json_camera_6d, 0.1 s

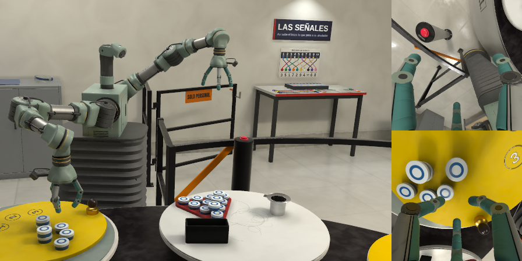R -456 256 1494, -4 96 26, 19 -25 95, 53, tips 0 -34 147, 30 17 147, -30 18 147. L 110 -230 2186, -4 96 26, 2 26 -97, 142, tips 0 82 147, 71 -41 147, -71 -41 147. Base. Camera 837, 4 -97 -26
{"right": {"position": [-0.456, 0.256, 1.494], "rotation": [-0.982, -0.086, 0.171, 0.187, -0.252, 0.949], "gripper": 0.053, "thumb": [0.000, -0.034, 0.147], "index": [0.030, 0.017, 0.147], "middle": [-0.030, 0.018, 0.147]}, "left": {"position": [0.110, -0.230, 2.186], "rotation": [0.999, 0.037, 0.029, 0.018, 0.261, -0.965], "gripper": 0.142, "thumb": [0.000, 0.082, 0.147], "index": [0.071, -0.041, 0.147], "middle": [-0.071, -0.041, 0.147]}, "base": [0.000, 0.000, 0.000]}

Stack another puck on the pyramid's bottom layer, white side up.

{"right": {"position": [-0.505, 0.265, 1.482], "rotation": [-0.981, -0.089, 0.170, 0.187, -0.248, 0.950], "gripper": 0.053, "thumb": [0.000, -0.035, 0.146], "index": [0.030, 0.017, 0.147], "middle": [-0.030, 0.018, 0.147]}, "left": {"position": [0.110, -0.229, 2.186], "rotation": [0.999, 0.036, 0.029, 0.018, 0.260, -0.966], "gripper": 0.142, "thumb": [0.000, 0.082, 0.147], "index": [0.071, -0.041, 0.147], "middle": [-0.071, -0.041, 0.147]}, "base": [0.000, 0.000, 0.000]}
